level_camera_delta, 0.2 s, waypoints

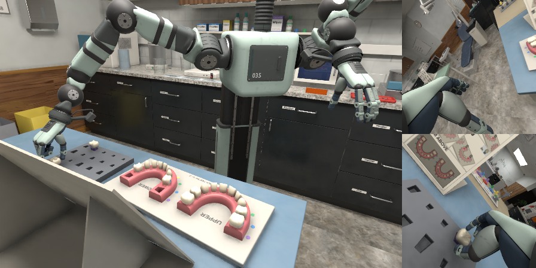R -434 353 613, -1 100 -1, -49 -1 -87, 23, tips 12 15 104, 13 64 105, 6 37 63, -9 34 55. L 354 165 541, 0 100 0, -20 0 98, 81, tips 13 10 103, 18 -89 104, 3 -89 105, -11 -90 102. Base. Camera 395, 1 39 92, 100 -2 0

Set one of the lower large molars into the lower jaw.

R500500500500500500494t500505500i500496500m500500500r500500500 L500500500 B500500500
